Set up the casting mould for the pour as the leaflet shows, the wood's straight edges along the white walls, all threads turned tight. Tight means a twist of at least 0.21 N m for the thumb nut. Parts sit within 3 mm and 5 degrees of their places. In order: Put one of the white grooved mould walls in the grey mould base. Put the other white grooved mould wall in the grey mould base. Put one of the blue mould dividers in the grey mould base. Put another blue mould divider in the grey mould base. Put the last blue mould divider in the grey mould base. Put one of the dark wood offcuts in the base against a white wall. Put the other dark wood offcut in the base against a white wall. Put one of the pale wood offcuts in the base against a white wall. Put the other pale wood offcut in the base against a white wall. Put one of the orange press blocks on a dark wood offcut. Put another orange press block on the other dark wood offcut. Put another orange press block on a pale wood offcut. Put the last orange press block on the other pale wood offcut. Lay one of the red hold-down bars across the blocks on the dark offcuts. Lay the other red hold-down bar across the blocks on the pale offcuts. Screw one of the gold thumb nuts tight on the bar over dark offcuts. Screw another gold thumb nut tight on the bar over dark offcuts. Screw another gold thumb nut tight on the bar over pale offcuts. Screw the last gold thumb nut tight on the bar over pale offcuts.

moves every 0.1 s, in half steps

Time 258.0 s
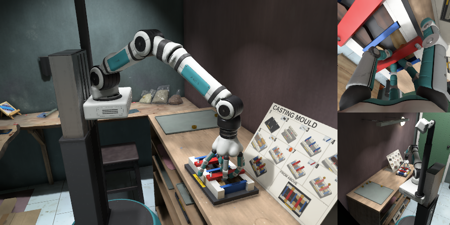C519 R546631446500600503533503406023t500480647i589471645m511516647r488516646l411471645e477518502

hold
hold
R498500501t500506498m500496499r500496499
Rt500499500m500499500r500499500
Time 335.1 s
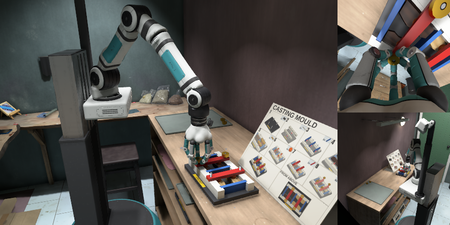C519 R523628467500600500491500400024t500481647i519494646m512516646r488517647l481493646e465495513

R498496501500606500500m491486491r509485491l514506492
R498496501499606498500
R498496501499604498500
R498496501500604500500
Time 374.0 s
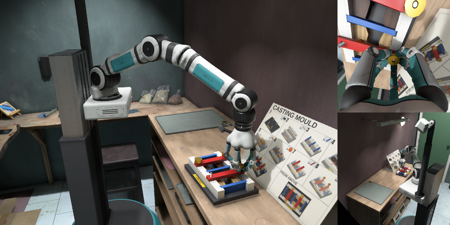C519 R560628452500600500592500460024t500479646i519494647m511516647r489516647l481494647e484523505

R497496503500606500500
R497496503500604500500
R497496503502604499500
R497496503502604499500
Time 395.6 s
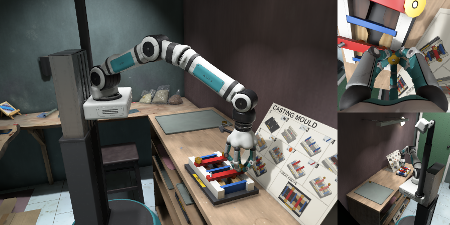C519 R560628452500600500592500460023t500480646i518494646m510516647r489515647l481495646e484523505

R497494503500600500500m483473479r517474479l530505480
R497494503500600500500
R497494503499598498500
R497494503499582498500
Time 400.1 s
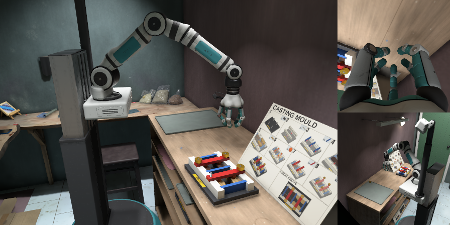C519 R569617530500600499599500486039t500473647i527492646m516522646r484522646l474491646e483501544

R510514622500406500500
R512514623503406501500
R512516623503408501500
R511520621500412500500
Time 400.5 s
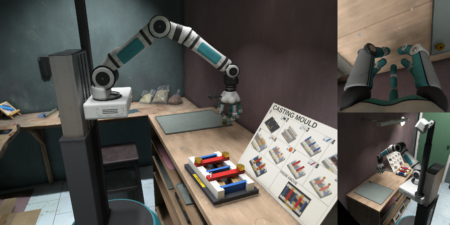C519 R573621561500600500579501562039t500473647i527492646m516522646r483522646l474491646e487504556

R511522619500416500500
R509528620502420499500
R510532617502426499500
R509538609502434499500
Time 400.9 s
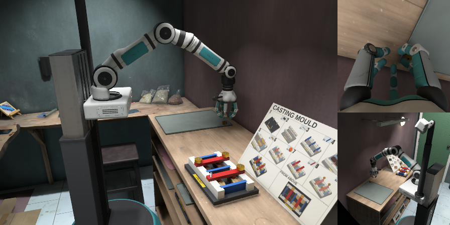C519 R575627585500600499535501594039t500473647i527492646m516522646r483522646l474491646e491512569

R507544591502446499500
R504548560502468499500
R503540531501486497500
R500520511
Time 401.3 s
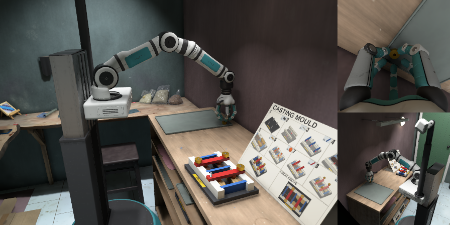C519 R578637603499600499502501600039t500473647i527492646m516522646r483522646l474491646e494522577

hold
R499498496500500500500
hold
hold
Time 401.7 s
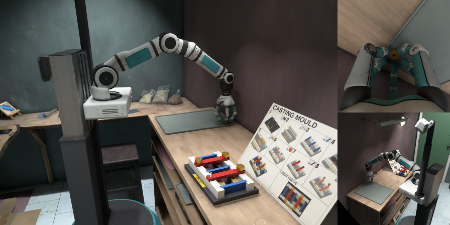C519 R578639603500600499500501600039t500473647i527492646m516522646r483522646l474491646e494523577

hold
hold
R498496494
hold
hold
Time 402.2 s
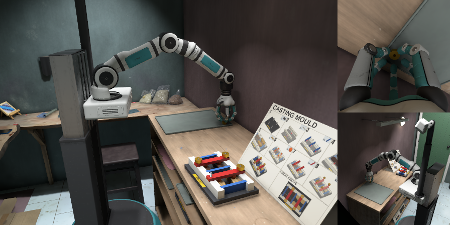C519 R578639603500600499501501600039t500473647i527492646m516522646r483522646l474491646e494523577

hold
R497500497502490499500
R495502498502482499500
R496502499500480500500
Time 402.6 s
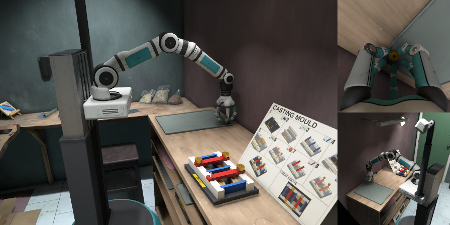C519 R577639603500600500494500600039t500473647i527492646m516522646r483522646l474491646e494523576

R498502501500480500500
R497510499
R497516499502496499500
R494512508
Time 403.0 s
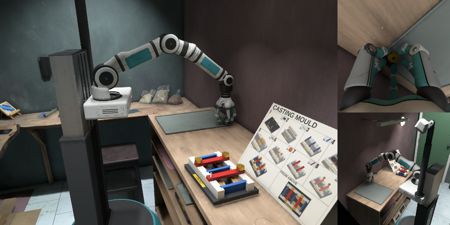C519 R577642603500600500484500599039t500473647i527492646m516522646r483522646l474491646e495524577

R492504518
R491498522
R492498520
R496502506
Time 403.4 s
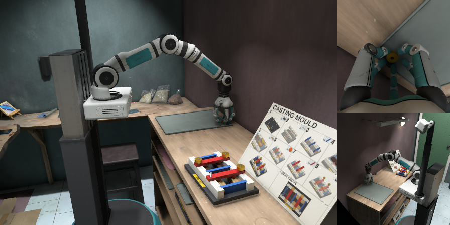C519 R576642608500600500484500599039t500473647i527492646m516522646r483522646l474491646e494525579

R501506491
hold
R500498494
hold
Rt500503500i497501500m498498500r502498500l503501500
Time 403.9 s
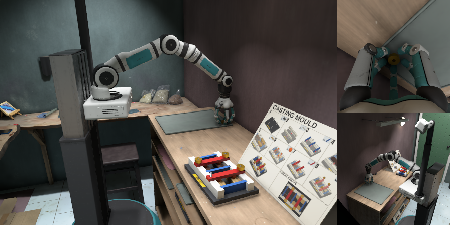C519 R576643607500600501484499599039t500473647i527492646m516522646r483522646l474491646e495525578

R497498499t500505500i496501500m497496500r503497500l504502500
Rt500505500i496501500
Rt500505500i495501500m497496500r503497500l504502500
Rt500505500i496501500m497496500r502496500l504501500
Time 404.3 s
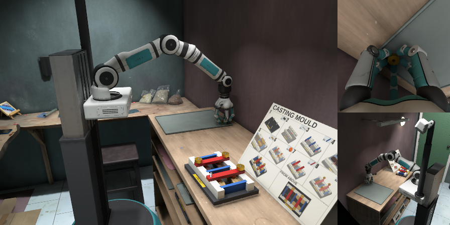C519 R576643607500600501484500599030t500478647i522493647m513519646r486519646l478493646e495525578

Rt500505500i495502500m497496500r502496500l504501500
Rt500499500i495502500m500500499r499500500l500499500
Rt500499499i495502500m500500499
Rt500506497i495501497m496494497r504494497l507502497
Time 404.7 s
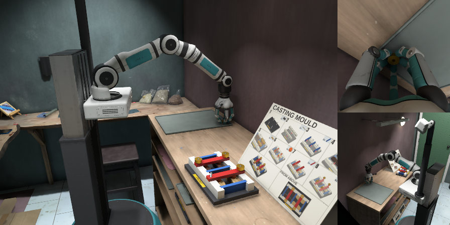C519 R576643607500600501484500599029t500479647i519494647m513518647r486519647l478493647e495525578

Rt500511496i490503494m492489495r508489495l512504495
Rt500510496r508489494l513504494
Rm493490494
Rm492490494r508490494
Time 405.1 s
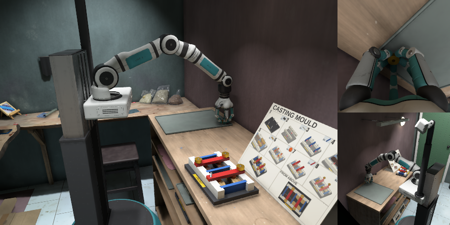C519 R576643607500600501484500599025t500481647i518494646m512516647r487518647l480494647e495525578

Rt500509496i490504494
Rl513503494
Rt500510495
Rm491490493r508489493l514503493
R497482492m491489493
R494454483i489504494r509488493
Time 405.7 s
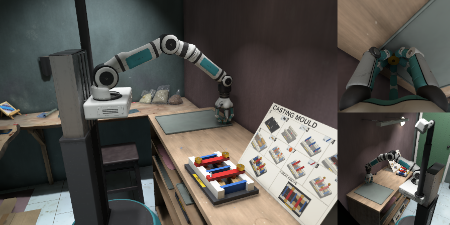C519 R576642606500600500484500599025t500481647i518494646m512516647r487517647l480494647e494524578

R489434457500500500500t500511495l515503493
R479432423
R472442397500496500500t500512494i488504494m490488492r510487492l516504492
R470452386500494500500i488505493m489487491l516504491
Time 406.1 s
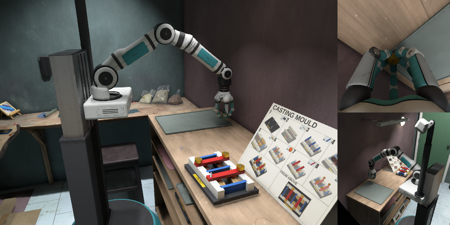C519 R573630595501600501484499599025t500481647i518494646m512516647r487517647l480494647e489510570

R468462380499494503500
R467468378499494503500
R467474378500492500500
R467476378500492500500
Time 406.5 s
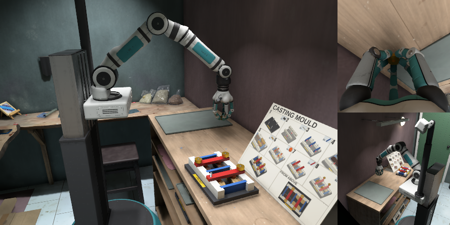C519 R566623569500600501479499598025t500481647i518494646m512516647r487517647l480494647e482499557

R469480377498492501500
R468482375498492501500
R466484376498490501500
R466484376498490501500
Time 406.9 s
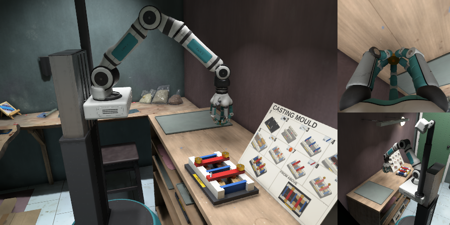C519 R558618538500600501471499596025t500481647i518494646m512516647r487517647l480494647e477494546

R467488378498492501500
R467490378500492500500
R466492376500490500500i489504494
R466492376498490501500
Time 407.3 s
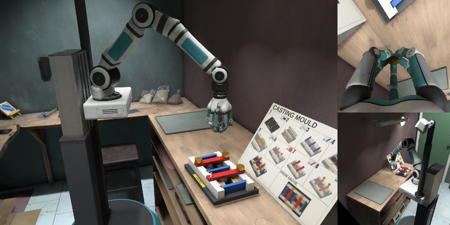C519 R550616511500600501464499593025t500481647i518494646m512516647r487517647l480494647e472492535

R469492377498492501500
R467494378498492501500
R466498376498492501500
R467500378498492501500
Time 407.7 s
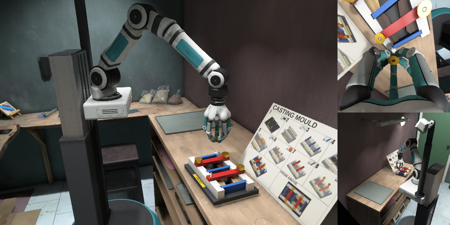C519 R543616484500600501458499591025t500481647i518494646m512516647r487517647l480494647e470494523

R467500378499492498500
R465504379499492498500t500513493m488487490l516503491
R466508381498494501500
R470512386498494501500
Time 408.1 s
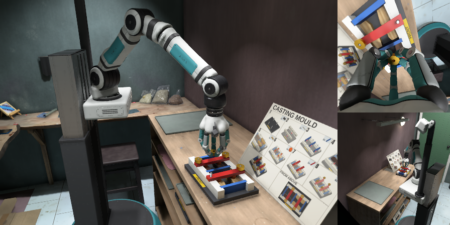C519 R535617457500600501453499588025t500481647i518494646m512516646r487517647l480494647e468500511

R475520405
R482528436
R488526466
Ri490503495r511487491
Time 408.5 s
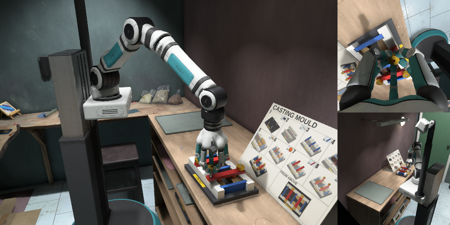C519 R531622442500600501452499588025t500481647i518494646m512516646r487517647l480494646e469507502

hold
R499496503
hold
R499498503
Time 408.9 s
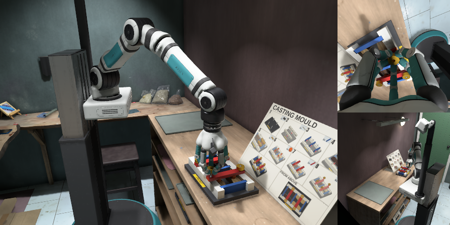C519 R531623441500600501452499588024t500481647i518494646m512516646r487517646l480494646e469507502

R499500504498498501500
R498502505
R497504503
R498506501
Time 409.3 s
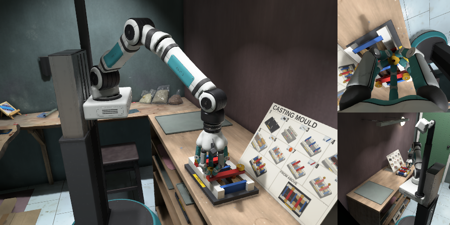C519 R531624442499600500451500587024t500481647i518494646m512516646r487517646l480494646e469508502

R498506501
R499506503
R497506503
R497506503
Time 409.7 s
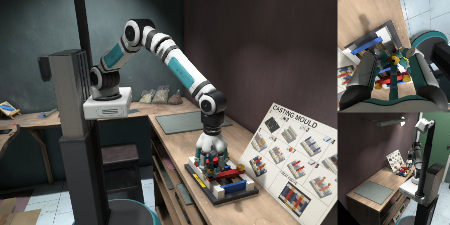C519 R531626442500600500451500587024t500481647i518494646m512516646r487517646l480494646e469508501

R498506501
R499506503
Rt501513493i490504495m487487490l516502492
R498498501
hold
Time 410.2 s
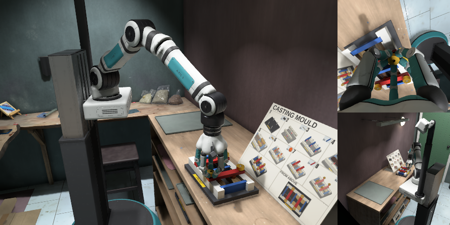C519 R531627441500600500451500587024t500481647i518494646m512516646r488517646l481493646e470509501

R499498503
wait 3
R499498503499544498500
R497498503499588498500
R497498503502604499500
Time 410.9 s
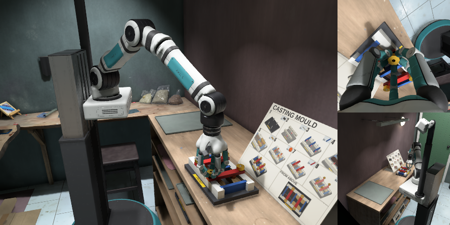C519 R531627441500600500472500596024t500481647i518494646m512516646r488517646l481493646e469509501

R499498503502606499500t501514493r509486492
R499498503500606500500
R499498503500606500500t501514492i490505494
R499498503500604500500t501514492
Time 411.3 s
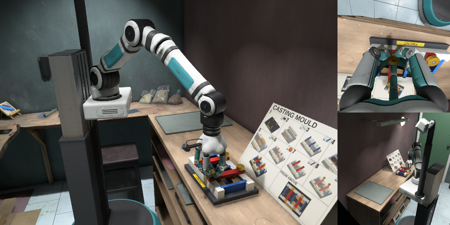C519 R531627442500600500558500581024t500481647i518494646m512516646r487517646l481493646e469509501

R499498503500604500500t501514492
R499498503499606498500t501514493i490504495l516502492
R499498503499606498500t501514493
R499498503500604500500t501514493
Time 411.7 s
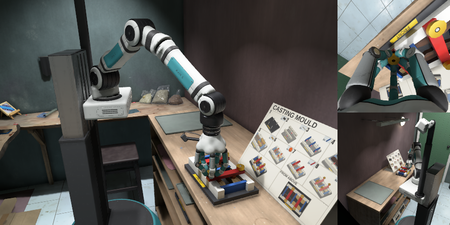C519 R531627442500600500599500515024t500481647i518494646m512516646r487517646l480493646e469508502

R499498503500604500500t501514493
R499498503500606500500t501514493
R499498503501606497500t501514493
R499498503501604497500t501514493
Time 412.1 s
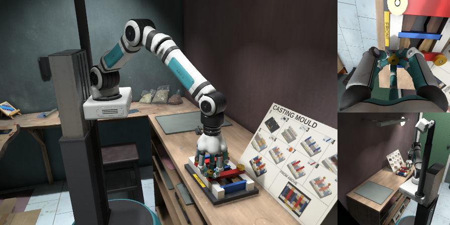C519 R531627442500600500580500440024t500481647i518494646m512516646r487517646l480493646e469508502

R498498501500604500500t501514493
R498498501500604500500t501514492
R498498501500606500500t501514492
R498498501500606500500t501514493
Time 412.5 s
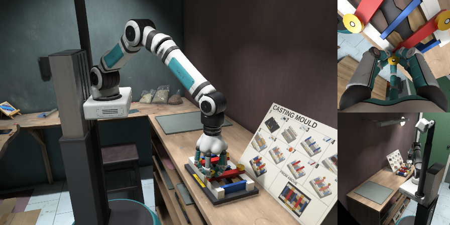C519 R531627442500600500512500401024t500481647i518494646m512516646r487517646l480493646e470509502

R498498501499604498500t501514493
R498498501499604498500t501514493m487486490
R498498501502606499500t501514493
R498498501502606499500t501514493
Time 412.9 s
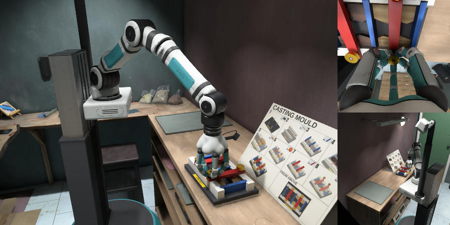C519 R532627442500600500437500422024t500481647i518494646m512516646r487517646l480493646e470509501

R498498501500604500500t501514492r510487491
R497498503500604500500t501514492
R497498503500604500500t501514492
R496498501500606500500t501514493
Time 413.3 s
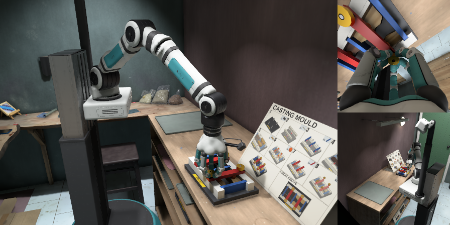C519 R531627442500600500402500481024t500481647i518494646m512516646r487517646l480493646e470509501

R496498501500606500500t501514493r510487492
R499498503500586500500t501508496i494502497m492492495r506493496l509501496
R499498503500544500500t500501500i499500500m499499500r501499500l501500500
R499498503498512501500t500499500i501500500m500501500r499500500l499500500
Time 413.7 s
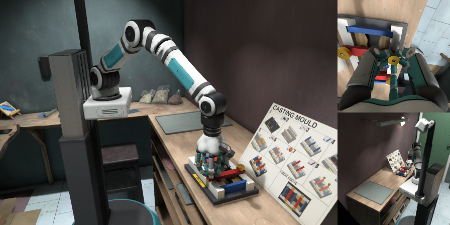C519 R531627441500600500412500548026t500480647i518494647m513516647r487518647l480493647e470509501

Rr499500500
R499500503500500500500t500499499i501500499m500501499r499500499l500499499
Rr499501499l499499499
Rt500496500i504499500m502504500r497504500l496498500
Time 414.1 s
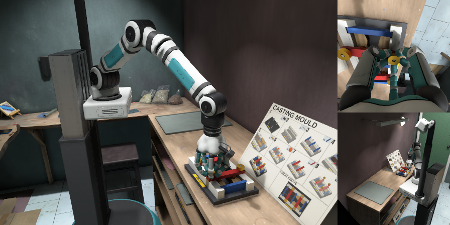C519 R531627442500600500413500549029t500479647i520493646m514517647r486519647l479493646e470509501

R498498501499498498500t500493500i507498500m503505500r497505500l495498500
R496496501499464498500t500495500m503505500r498503500
R496496501500422500500i503499500m501502500l498500500
R499498503500400500500r500499500
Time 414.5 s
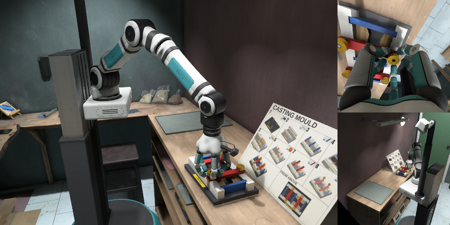C519 R531627442500600500402500521040t500473647i526491646m517522646r484523646l474491646e470509501

R499498503500396500500
R499498503500396500500
R499498503500396500500
R497498503500396500500
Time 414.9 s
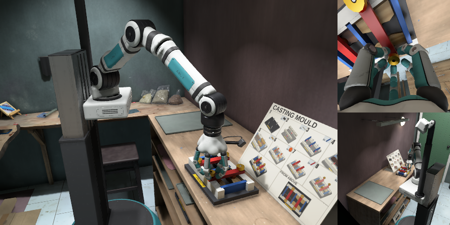C519 R531627442500600500416500445039t500473647i526491646m516522646r484522646l474492646e470509501

R496496501498394501500
R496496501499394498500
R499498503500396500500
R498498501500396500500
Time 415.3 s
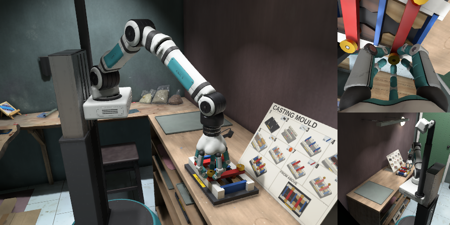C519 R531627442500600500481500402039t500473647i526491646m516522646r484522646l474492646e470509501

R498498501500396500500
R498498501500396500500
R499498503500394500500
R499498503500394500500
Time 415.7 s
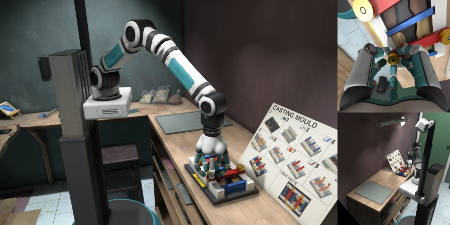C519 R531627442500600500558500418039t500473647i526491646m516522646r484522646l474492646e470509501

R497498503498396501500
R496498501498396501500
R498496501500396500500
R498496501500396500500
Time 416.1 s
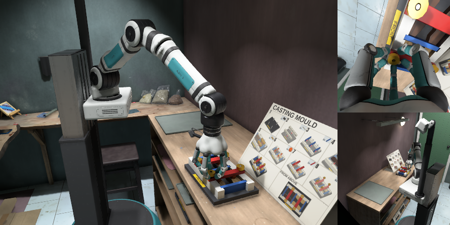C519 R531627442500600500599500484039t500473647i526491646m516522646r484522646l474492646e470509501

R499498503500396500500
R499498503500394500500
R498498501500394500500
R498498501500396500500
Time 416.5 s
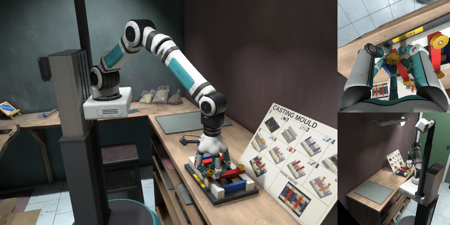C519 R531627442500600500586500552039t500473647i526491646m516522646r484522646l474492646e470509501

R497498503500396500500
R497496503499396498500
R498496501499396498500
R498498501498396501500
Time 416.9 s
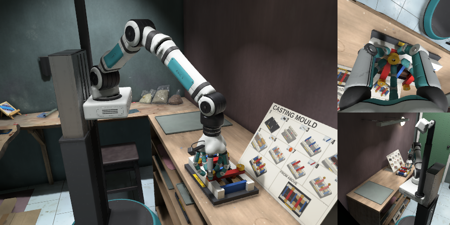C519 R531627442500600500513499599039t500473647i526491646m516522646r484522646l474492646e470509501

R499498503498394501500
R499498503500408500500t500503500i498501500m499498500r501499500l502500500
R498498501500448500500t500505500i496501500m497496500r503497500l504501500
R496498501500482500500t500505500
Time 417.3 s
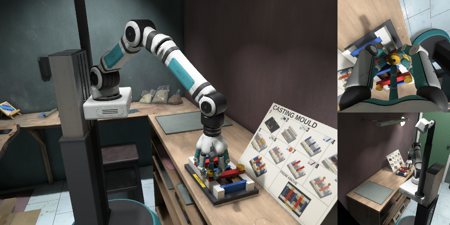C519 R531627442500600500453500588035t500476647i524492646m515521647r485521646l475492646e470509501

Rt500505500i496501500m497496500r503497500l504501500
Rt500505500i496502500m497496500r503496500l504501500
Rt500500499i496502500m497496500l504501500
Rt500499499i495502500m499500500r503496500l504502500
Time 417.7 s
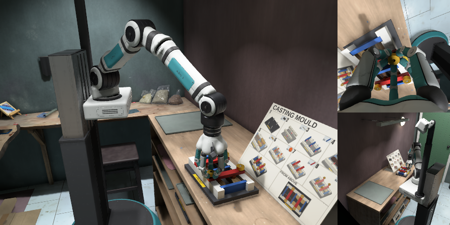C519 R531627442500600500451500587027t500479647i521493647m513517647r487518647l479493647e470509501

R499498503t500504498i498501499m498497498r501498499l502501499
Rt500509497i493502496m495493496r504494496l507503496
R499498504t500513495i487504492m491488492r508489492l513504492
R500498506t500513494i485505491m490486491r509488491l514504491
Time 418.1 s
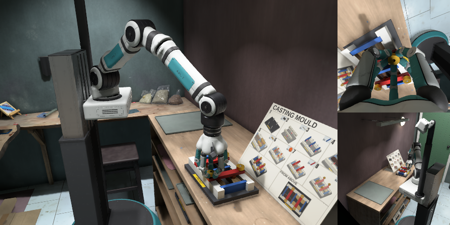C519 R531627442500600500451500587025t500480647i519494646m512516646r488516646l481494646e470509501

Rr508488492l514504492
Rm490487492r508489493l513504493
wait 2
R499496504499544498500
R499498504499588498500
